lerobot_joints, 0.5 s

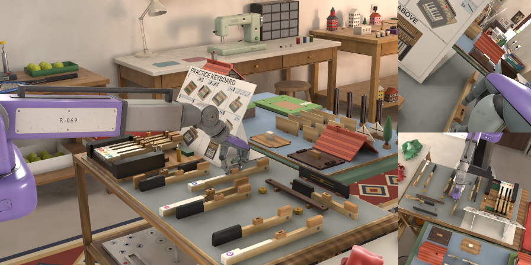R joints -8 79 159 -2 -42 3, 782 108 48, 0 -1 -100, 100 9 0, 17, tips 15 22 122, 15 71 123, 6 36 87, -8 31 78, -19 32 71. Torso joints 687. Base. Camera -21 -1326 714, 41 86 -31, 90 -44 -4
{"j1.pos": -7.6, "j2.pos": 79.4, "j3.pos": 158.8, "j4.pos": -2.2, "j5.pos": -42.5, "j6.pos": 3.2, "grip.pos": 18, "thumb_x.pos": 14.9, "thumb_y.pos": 21.6, "thumb_z.pos": 122.0, "index_x.pos": 14.9, "index_y.pos": 70.9, "index_z.pos": 123.1, "middle_x.pos": 6.2, "middle_y.pos": 36.5, "middle_z.pos": 87.1, "ring_x.pos": -8.5, "ring_y.pos": 31.1, "ring_z.pos": 78.2, "little_x.pos": -18.5, "little_y.pos": 31.9, "little_z.pos": 70.8, "t1.pos": 686.9, "forward.pos": 0.0, "left.pos": 0.0, "turn_left.pos": 0.0}

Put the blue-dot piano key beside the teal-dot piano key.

{"j1.pos": -7.6, "j2.pos": 79.4, "j3.pos": 158.7, "j4.pos": -2.2, "j5.pos": -42.3, "j6.pos": 3.2, "grip.pos": 10, "thumb_x.pos": 15.0, "thumb_y.pos": 28.4, "thumb_z.pos": 120.7, "index_x.pos": 15.2, "index_y.pos": 64.7, "index_z.pos": 121.9, "middle_x.pos": 6.2, "middle_y.pos": 36.0, "middle_z.pos": 86.1, "ring_x.pos": -8.5, "ring_y.pos": 31.0, "ring_z.pos": 77.7, "little_x.pos": -18.2, "little_y.pos": 32.1, "little_z.pos": 71.3, "t1.pos": 686.9, "forward.pos": -0.2, "left.pos": 0.2, "turn_left.pos": 0.0}
